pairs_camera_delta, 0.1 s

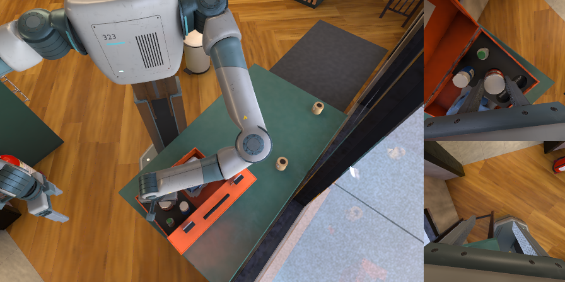R -551 235 932, 1 49 87, -46 -77 44, 100. L -186 245 1026, 1 41 91, -100 6 -1, 55. Base. Camera 1103, -1 -49 -87

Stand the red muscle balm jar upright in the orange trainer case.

R: position x=+0 y=+0 z=+0 | L: position x=+1 y=+0 z=+1 grip=-8 | base forward=+0 left=+0 turn_left=+0.0
